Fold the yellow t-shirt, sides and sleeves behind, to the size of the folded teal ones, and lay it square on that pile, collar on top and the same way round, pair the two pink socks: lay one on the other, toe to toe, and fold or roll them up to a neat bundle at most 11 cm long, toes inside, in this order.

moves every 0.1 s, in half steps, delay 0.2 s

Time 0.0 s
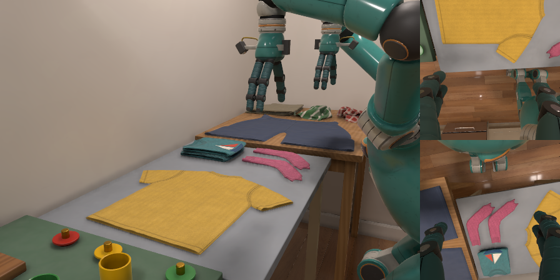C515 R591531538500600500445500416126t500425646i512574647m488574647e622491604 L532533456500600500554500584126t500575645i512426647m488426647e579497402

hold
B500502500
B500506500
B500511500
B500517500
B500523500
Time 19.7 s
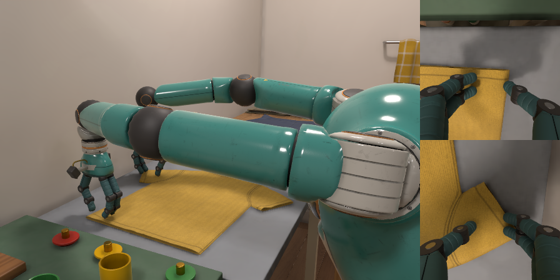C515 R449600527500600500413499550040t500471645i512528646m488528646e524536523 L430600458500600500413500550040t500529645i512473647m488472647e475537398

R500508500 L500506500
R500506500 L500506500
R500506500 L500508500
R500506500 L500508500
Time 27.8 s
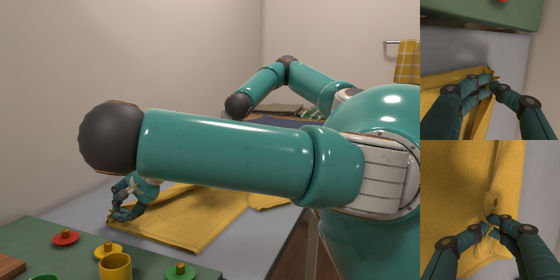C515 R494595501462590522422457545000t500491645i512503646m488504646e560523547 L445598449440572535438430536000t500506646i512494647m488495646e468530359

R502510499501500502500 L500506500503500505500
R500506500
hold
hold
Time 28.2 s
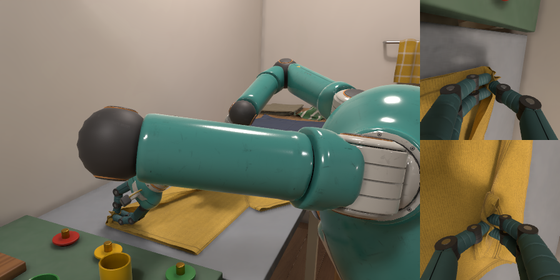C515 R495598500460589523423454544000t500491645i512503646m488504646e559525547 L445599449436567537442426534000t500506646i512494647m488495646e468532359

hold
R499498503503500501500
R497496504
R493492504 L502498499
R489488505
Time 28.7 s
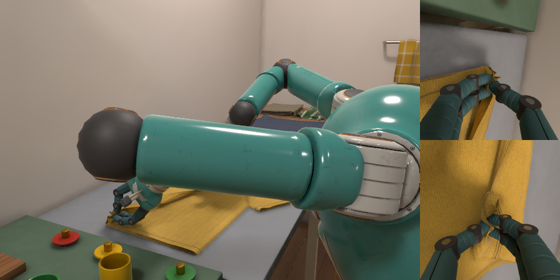C515 R495598501459588524423453544000t500491645i512503646m488504646e559526547 L445599449436567537442426534000t500506646i512494647m488495646e468532359

R487484506
R487482509e503486496 L502498499
R481482512
R478484513 L502498499
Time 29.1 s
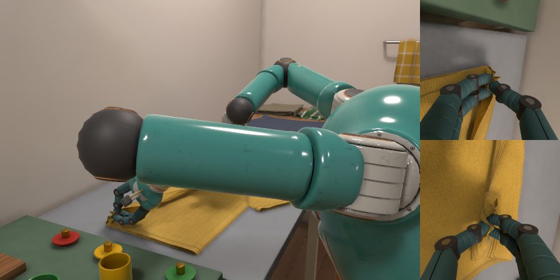C515 R493596502460588524423453544000t500491645i512503646m488504646e559525547 L445599449436567537442426534000t500506646i512494647m488495646e468532359

R476488514 L502500499
R474490515501500502500 L504498498
R473492513
R473494513 L504500498
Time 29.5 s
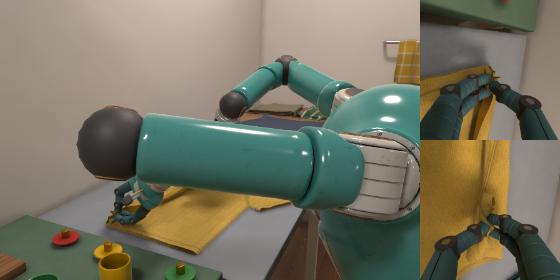C515 R488593505460588524423453544000t500491645i512503646m488504646e559523546 L446598449436567537442426534000t500506646i512494647m488495646e468531359

R474498515
R476502514 L502502499
R485510510 L504502498
R498516501 L504502498
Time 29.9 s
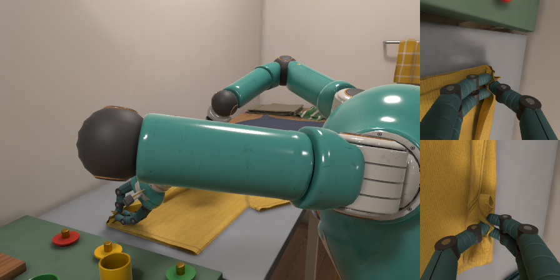C515 R482592508459588524424453544000t500491645i512503646m488504646e558523546 L446598448436567537442426533000t500506646i512494647m488495646e468531359

R511520495 L504502498
R519518488 L502502499
R522516487 L502502499
R522514489 L502502499
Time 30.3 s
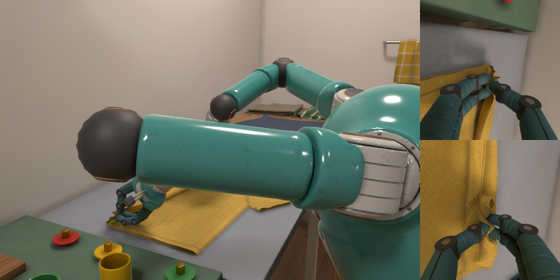C515 R482595508459588524424453544000t500491645i512503646m488504646e557525546 L447599448436567537442426534000t500506646i512494647m488495646e468532359

R518512491 L502502499
R514508493e503496501
R511506495
R507504496 L502500499
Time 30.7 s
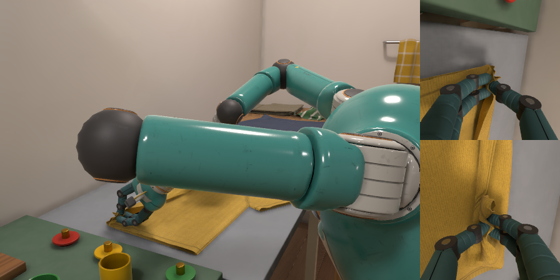C515 R486598505459588524424452544000t500491645i512503646m488504646e558526547 L447599448436567537442426534000t500506646i512494647m488495646e468532359

hold
hold
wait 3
R496496502499500498500 L498500501499498503500
R495490503 L495498503
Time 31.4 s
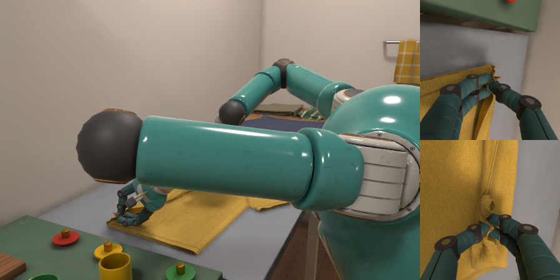C515 R488598505459588524424452544000t500491645i512503646m488504646e558525546 L448599448436567537442426534000t500506646i512494647m488495646e468532359

R489482505 L493496504
R486476507 L491492504
R480470510 L489492505
R478466513 L487492506
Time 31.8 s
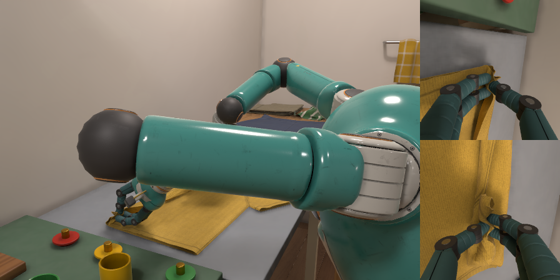C515 R486596506460588524423453544000t500491645i512503646m488504646e558525546 L446599448435567537442425533000t500506646i512494647m488495646e468532360

R474466515 L487492506
R473470513 L488492508
R471476514 L488494508
R472480516 L487496506e502490504
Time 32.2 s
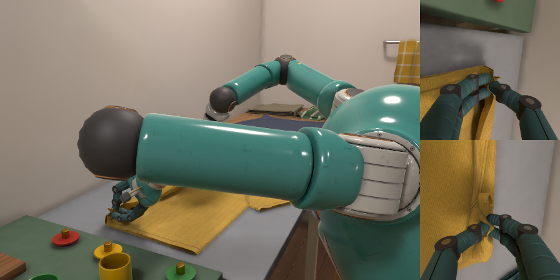C515 R481589508460588524423453544000t500491645i512503646m488504646e558522546 L444597450435567537442425533000t500506646i512494647m488495646e468531360

R470486517 L489498505
R467490519 L489500505
R461494521e485496492 L487502506
R460496522501500502500e485496492 L487500506
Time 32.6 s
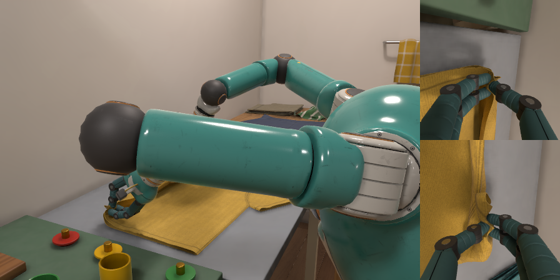C515 R475585512460589523423454544000t500491645i512503646m488504646e557522545 L442596451435567537442425533000t500506646i512494647m488495646e468530361

R461496521 L489500505
R468498520 L491500504
R479496512 L495500503
R493494504
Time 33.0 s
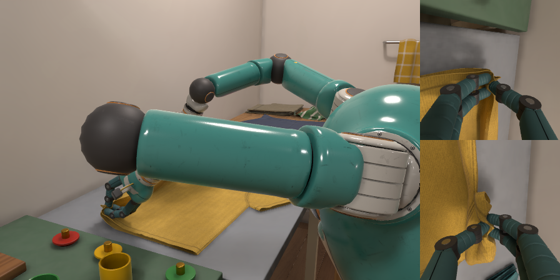C515 R467584516460588524423453544000t500491645i512503646m488504646e554521543 L439596452435567537442425533000t500506646i512494647m488495646e468530362

R508492494 L502498499
R521492488 L505498497
R531492482 L507498496
R533494481 L509498496
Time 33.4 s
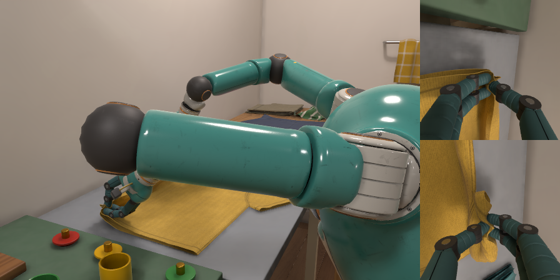C515 R467583516460588523423453544000t500491645i512503646m488504646e553521543 L439596453435567537442425533000t500506646i512494647m488495646e468531362

R531498482 L509498496
R528502484 L509500496
R527508487499500498500 L507502496
R526516485 L508504494
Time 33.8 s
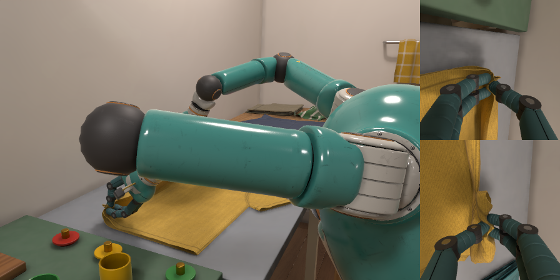C515 R473582513459588524424453544000t500491645i512503646m488504646e556521544 L441596452435567537442425533000t500506646i512494647m488495646e468530361

R524522486e506500504 L508506494
R524526486e506500504 L508506494
R522526487 L509506496
R523528489 L509508496
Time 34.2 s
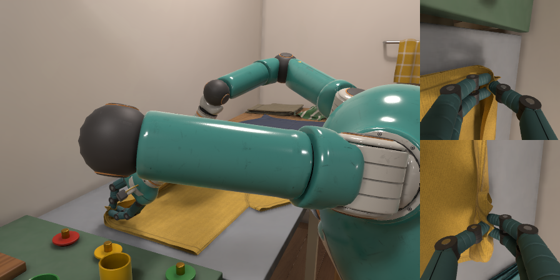C515 R478585510460588523423453544000t500491645i512503646m488504646e558521545 L442597450435566537442425533000t500506646i512494647m488495646e468531361

R523524489 L507506496
R524522486 L506506495
R524522486 L506504495
R522524487 L509504496
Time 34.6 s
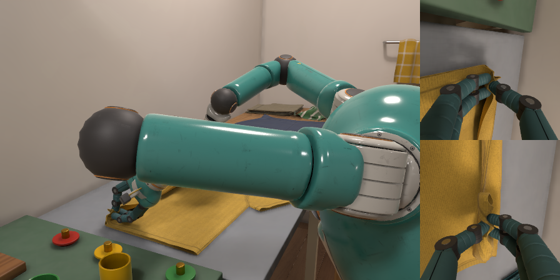C515 R483591507460588524423453544000t500491645i512503646m488504646e558522546 L444598450435567537442425533000t500506646i512494647m488495646e468532360

R522522489 L509504496
R523520489 L507504496
R520518490 L505504497
R515516490 L505504497
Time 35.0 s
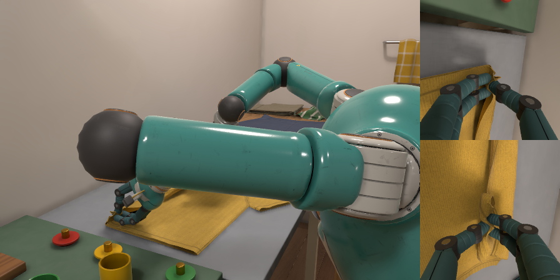C515 R488596504459588524424453544000t500491645i512503646m488504646e558524546 L446599448435567537442425533000t500506646i512494647m488495646e468532360

R510512493 L505502497
R507508496499498498500
R504504498
hold
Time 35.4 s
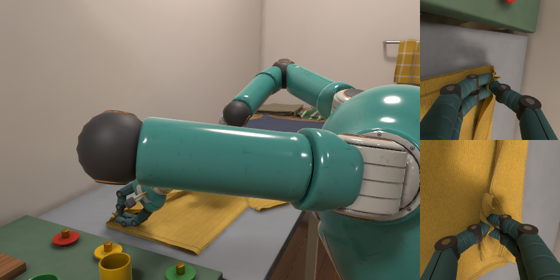C515 R491599502459588524423453544000t500491645i512503646m488504646e558526547 L447599448435567537442425533000t500506646i512494647m488495646e468533359

hold
R502500499497500499500t500524486i500483490m500480489 L502500499499500498500t500474484i500521489m500518490
R502500499496500497500t500509494i500497496m500495496 L502500499497500495500t500490493i500507495m500504496
R503498501496502493500t500491500i500514500m500513500 L502498499496500491500t500511499i500490499m500488500e501484502
R502498499495502489500t500485501i500519501m500519500e496494497 L504496498494500487500t500518500i500484500m500483501e504478503
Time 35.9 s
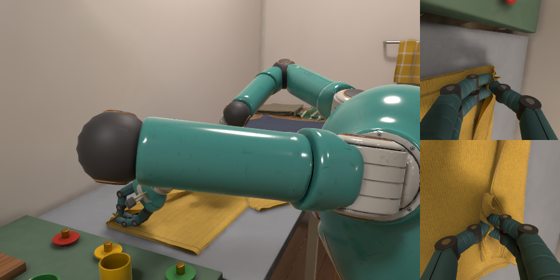C515 R491599502460589522423454544000t500491645i512503646m488504646e558526547 L447599448436567536442426534000t500506646i512494647m488495646e468533359

R504498498494500487500t500482502i500520502m500521501 L504496498493500486500t500520500i500482500m500481501
R505500497494500487500t500489501i500512501m500512501 L505498497492500484500t500513501i500488501m500489501
R504496498492500488500t500496500i500504500m500504500 L505494497492500484500t500504500i500495500m500496500
R504496498491500487500 L505494497492500484500
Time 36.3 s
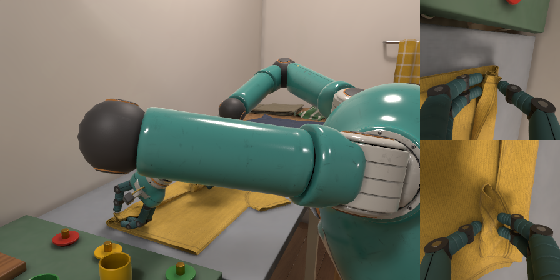C515 R492599502468593519420463546028t500477645i512522647m488522647e558525547 L448599447442575533435434537027t500523645i512479646m488479647e468529360

R504496498491500487500t500501500 L504496498490500485500i500501500
R503498496494500487500 L504496498490500485500
R504498498494500487500 L504496498493500486500
R504498498495500489500 L504496498494500487500
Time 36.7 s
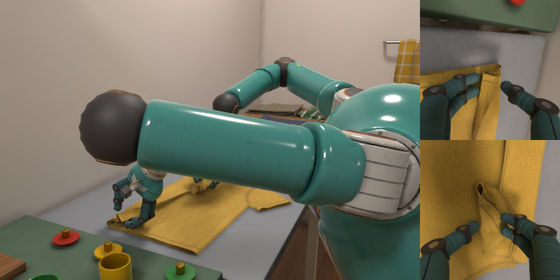C515 R494598501477596513417473548031t500475645i512524647m488523646e558524546 L449598447451583528428444541031t500525645i512477646m488477647e469527360

R502500499496500491500 L504498500495500489500
R502500499497500495500 L503498501496500493500
hold
hold
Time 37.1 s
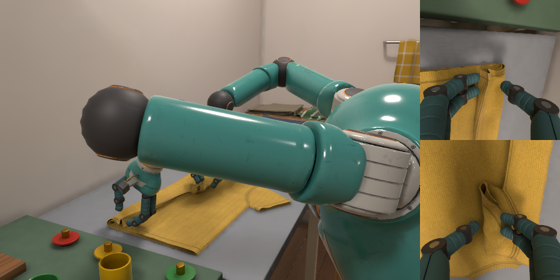C515 R494598501484598509415482549030t500476645i512523647m488523646e557524546 L450598446459588524424452544031t500525645i512477646m488477647e469525361

hold
R500500500496500497500e498494496 L502500499498500496500e503492501
R500500500494500492500 L503500496497500495500
R501502502493502486500 L507500496496500491500
R503502501492500484500 L508500494495500489500
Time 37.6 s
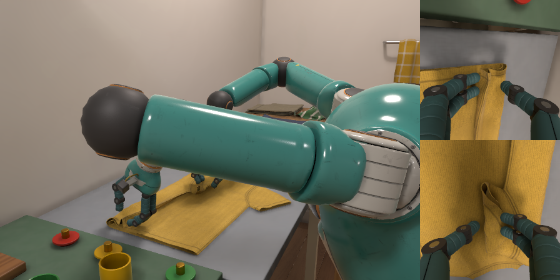C515 R495598500485599508414483549030t500476645i512523647m488523646e557524546 L450598446460589523423454544031t500525645i512477646m488477647e469525361

R506502499490500485500 L511500495493500486500
R510502497490500485500 L513500494492500484500
R515502495494500487500 L514500493490500485500
R518500491496500491500 L515500490490500485500
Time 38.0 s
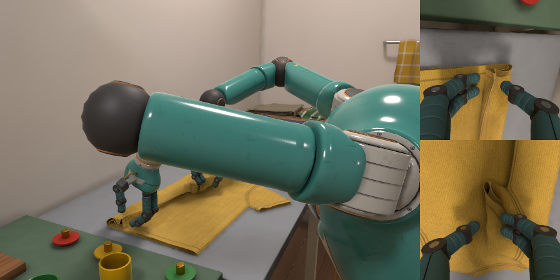C515 R496599500496600502414496550030t500476645i512523647m488523646e556524545 L452598445467592519420462546031t500525645i512477646m488477647e469524362

R523500489497500495500 L515500490492500484500
R527500487497500495500 L516500492493500486500
R529498486 L518500491491500487500
R529498486498500496500 L518498491491500487500
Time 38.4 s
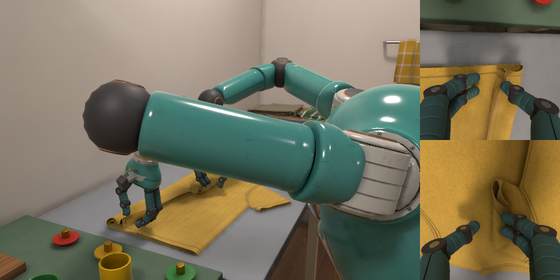C515 R500599498503600498413504550030t500476645i512523647m488523646e556525545 L455598443478597513416474548031t500525645i512477646m488477647e469524363

R526498485498500496500 L517498489494500487500
R526498485496500495500 L519496488494500487500
R528498484 L519496488494500487500
R528498484498500496500 L520496490495500489500
